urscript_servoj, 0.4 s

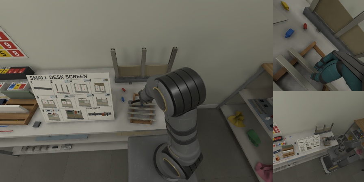R joints -36 18 -18 137 -80 8 108, 396 93 26, -16 2 -99, 98 -14 -16, 8, tips 12 28 105, 18 48 106, 3 50 105. Torso joints 581. Base. Camera 13 155 694, 59 -4 -81, -6 -100 0
servoj([-0.6355, 0.3085, -0.3056, 2.3924, -1.4048, 0.1403, 1.8774])
rq_move(229)
set_thumb([0.012, 0.028, 0.105])
set_index([0.018, 0.048, 0.106])
set_middle([0.003, 0.050, 0.105])
set_torso([0.581])
set_base([0.000, 0.000, 0.0000])

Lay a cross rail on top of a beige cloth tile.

servoj([-0.5076, 0.2275, -0.1777, 2.3934, -1.1261, 0.2010, 1.5620])
rq_move(255)
set_thumb([0.013, 0.038, 0.102])
set_index([0.018, 0.040, 0.104])
set_middle([0.003, 0.047, 0.104])
